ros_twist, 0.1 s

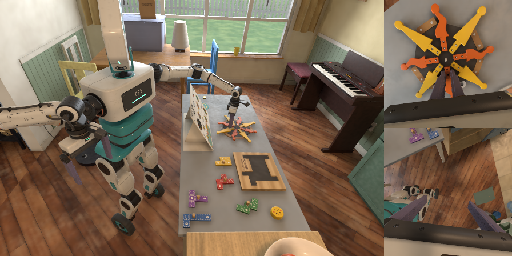R 240 -370 320, 0 0 -100, 0 -100 0, 128. L 479 536 28, 1 -1 -100, 14 -99 1, 16. Base. Camera 779 -637 917, -36 69 -62, 87 49 3

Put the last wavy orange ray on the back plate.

right_twist: {linear: {x: 0.000, y: 0.000, z: 0.000}, angular: {x: 0.00, y: 0.00, z: 0.00}}
right_gripper: {position: 0.128}
left_twist: {linear: {x: 0.000, y: -0.003, z: -0.029}, angular: {x: 0.08, y: 0.02, z: 0.09}}
left_gripper: {position: 0.000}
cmd_vel: {linear: {x: 0.000, y: 0.000}, angular: {z: 0.00}}
